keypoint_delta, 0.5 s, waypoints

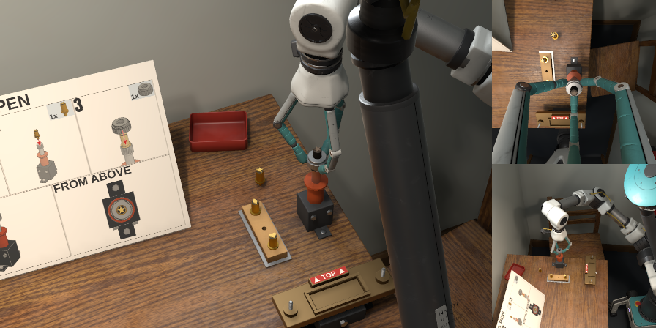R 81 978 899, 0 100 0, 99 0 -15, 28, tips 0 -20 199, 18 10 199, -17 11 199. Base. Camera 1134, -3 74 67, 100 4 0

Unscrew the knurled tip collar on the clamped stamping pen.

R500499500531500464470500536t500511496i486492495m515492494 B500500500
